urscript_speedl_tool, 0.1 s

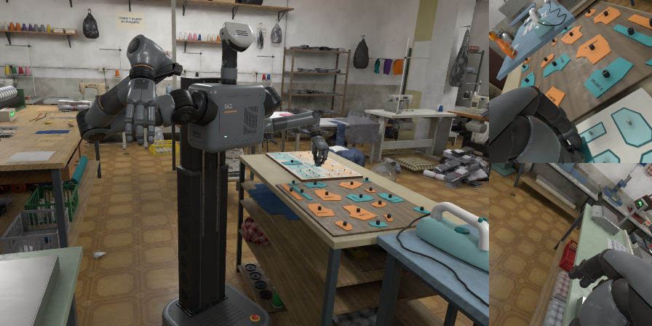R -231 184 870, 0 100 0, 13 0 -99, 96, tips 17 -13 122, 29 106 123, 6 107 125, -18 107 121. L 407 502 1808, 0 100 -1, -42 1 91, 4, tips 17 -35 123, 24 -55 124, 6 -56 124, -13 -42 57. Base. Camera 583, 1 28 96, 100 -4 0

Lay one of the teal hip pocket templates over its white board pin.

speedl(in_tool([0.000, 0.000, 0.000, 0.00, 0.00, 0.00]), a=5) # right
rq_move(0) # right
set_thumb([0.000, 0.000, 0.000]) # right
set_index([0.000, 0.000, 0.000]) # right
set_middle([0.000, 0.000, 0.000]) # right
set_ring([0.000, 0.000, 0.000]) # right
speedl(in_tool([0.027, 0.138, 0.044, 0.04, -0.02, 0.52]), a=5) # left
rq_move(255) # left
set_thumb([0.000, 0.000, 0.000]) # left
set_index([0.000, 0.000, 0.000]) # left
set_middle([0.000, 0.000, 0.000]) # left
set_ring([0.000, 0.000, 0.000]) # left
set_base([0.000, 0.000, 0.00])
